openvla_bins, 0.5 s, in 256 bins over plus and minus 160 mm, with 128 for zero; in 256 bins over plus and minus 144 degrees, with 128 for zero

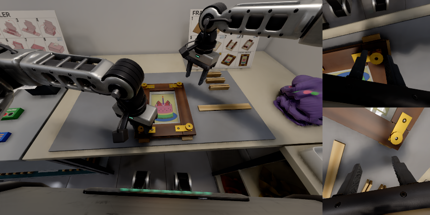R 146 -130 474, -1 60 80, -66 -61 45, 60. L -70 71 375, 0 60 80, -92 -31 23, 35. Base. Head 2 53. Camera 406, 0 -60 -80

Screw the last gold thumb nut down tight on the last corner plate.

184 130 103 128 118 115 139 128 128 128 128 111 105 0 128 128 128 128 128
